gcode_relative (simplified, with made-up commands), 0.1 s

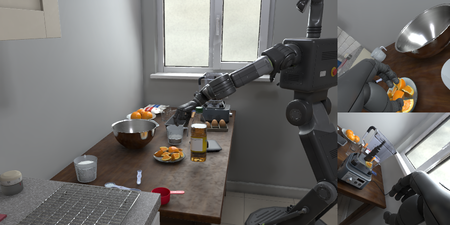R 386 -288 298, 46 4 -89, 81 39 44, 31, tips 15 23 124, 21 70 126, 4 70 125, -13 71 121, -27 72 109. L 392 512 155, 2 26 -97, -33 -91 -25, 29, tips 15 -25 124, 24 -69 125, 6 -69 125, -10 -40 66, -22 -39 59. Base. Camera -845 1487 653, 78 -57 -26, -59 -81 -1

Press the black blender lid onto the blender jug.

T1 G91 G1 X0.0 Y0.0 Z0.0 A0.0 B0.0 C0.0 S31.1
T2 G91 G1 X-8.1 Y-21.8 Z-6.7 A1.5 B-0.9 C-1.6 S29.0
